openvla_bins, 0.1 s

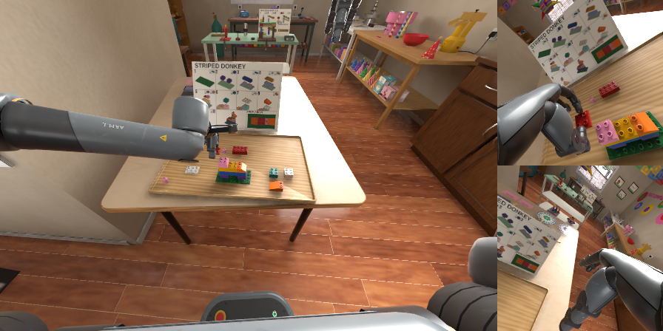R 214 -333 412, 0 68 73, 26 -70 66, 96, tips 17 -13 122, 29 106 123, 6 107 125, -18 107 121. L -118 -52 571, 1 68 74, 12 73 -67, 14, tips 17 -24 108, 26 -66 110, 6 -44 64, -14 -42 56. Base. Camera 1224, 0 -68 -73

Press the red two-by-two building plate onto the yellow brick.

128 128 128 128 128 128 255 128 128 128 128 128 128 128 128 128 128 128 128 140 133 126 128 128 128 0 128 128 128 128 128 128 128 128 128 128 128 128 128 128 128
